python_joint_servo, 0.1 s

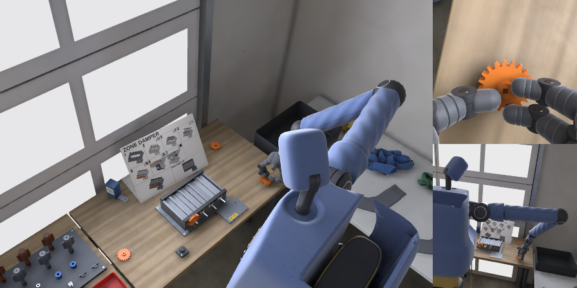R joints -15 96 -31 113 -29 -3 99, 468 -614 37, 22 21 -95, 97 9 24, 5, tips 0 -16 159, 15 15 160, -15 9 158. Torso joints 903. Base. Camera -164 689 1736, 42 -55 -72, -76 -64 5
arm.servo_j([-0.259, 1.672, -0.542, 1.972, -0.510, -0.059, 1.731])
arm.gripper.move(0.005)
arm.move_thumb(0.000, -0.016, 0.159)
arm.move_index(0.015, 0.015, 0.160)
arm.move_middle(-0.015, 0.009, 0.158)
torso.move(0.903)
base.move(0.000, 0.000, 0.000)

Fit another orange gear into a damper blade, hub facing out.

arm.servo_j([-0.264, 1.712, -0.694, 2.004, -0.165, 0.012, 1.771])
arm.gripper.move(0.000)
arm.move_thumb(0.000, -0.013, 0.157)
arm.move_index(0.015, 0.010, 0.158)
arm.move_middle(-0.015, 0.010, 0.159)
